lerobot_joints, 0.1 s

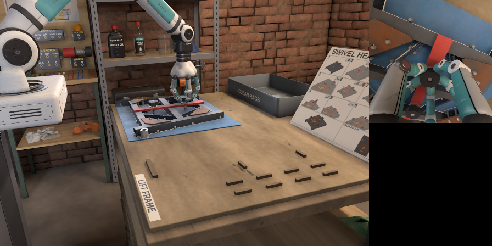R joints -24 41 89 0 49 147, 608 241 72, 0 0 -100, -54 -84 0, 32, tips 0 -24 146, 22 -7 146, 15 18 146, -14 20 146, -24 -7 146. Torso joints 694. Base. Camera 256 -935 394, 27 91 -33, 95 -30 -4
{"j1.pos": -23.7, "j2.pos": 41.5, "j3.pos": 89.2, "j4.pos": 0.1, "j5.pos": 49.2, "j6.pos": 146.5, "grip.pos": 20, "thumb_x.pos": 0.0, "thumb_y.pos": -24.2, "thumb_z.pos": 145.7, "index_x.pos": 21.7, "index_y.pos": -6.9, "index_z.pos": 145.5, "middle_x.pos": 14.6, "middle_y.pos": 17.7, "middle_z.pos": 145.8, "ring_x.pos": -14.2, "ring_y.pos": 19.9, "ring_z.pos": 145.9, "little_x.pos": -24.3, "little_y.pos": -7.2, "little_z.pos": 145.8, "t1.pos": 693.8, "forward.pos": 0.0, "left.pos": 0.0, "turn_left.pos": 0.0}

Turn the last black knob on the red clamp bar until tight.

{"j1.pos": -23.9, "j2.pos": 41.4, "j3.pos": 89.0, "j4.pos": -0.4, "j5.pos": 49.8, "j6.pos": 169.1, "grip.pos": 11, "thumb_x.pos": 0.0, "thumb_y.pos": 3.3, "thumb_z.pos": 127.5, "index_x.pos": -13.4, "index_y.pos": 6.4, "index_z.pos": 117.6, "middle_x.pos": -11.8, "middle_y.pos": -10.5, "middle_z.pos": 115.9, "ring_x.pos": 8.8, "ring_y.pos": -12.0, "ring_z.pos": 117.9, "little_x.pos": 15.7, "little_y.pos": 1.4, "little_z.pos": 116.8, "t1.pos": 693.9, "forward.pos": -0.1, "left.pos": 0.2, "turn_left.pos": 0.0}
